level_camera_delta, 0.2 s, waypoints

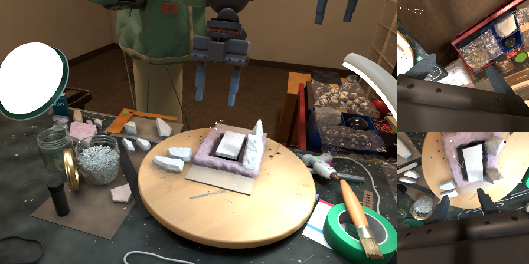R 44 243 558, -7 97 -22, 95 0 -32, 60. L 395 119 868, 0 100 0, 88 0 47, 110. Camera 1189, 2 51 86, 100 -3 0

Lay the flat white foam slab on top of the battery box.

R497499500500500500500 L500500499
